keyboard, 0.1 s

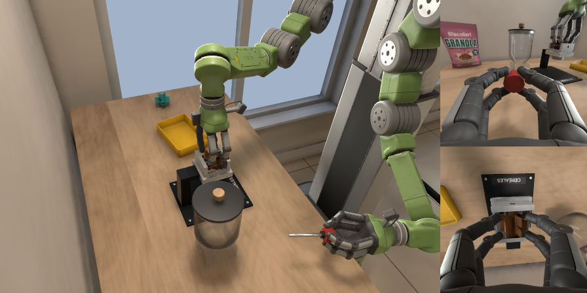R 8 626 677, 3 100 -8, 39 -9 -92, 40, tips 18 -28 146, 18 28 147, -18 28 146, -18 -28 147. L 291 690 470, -100 0 -6, -6 0 100, 10, tips 20 13 145, 18 -13 146, -18 -10 145, -18 12 145. Base. Camera 1559, 3 66 75, 100 -5 0

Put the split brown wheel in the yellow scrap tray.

R> f1 x8 thumb 0 2 0 index 0 -2 0 middle 0 -3 0 ring 0 2 0 L> x10
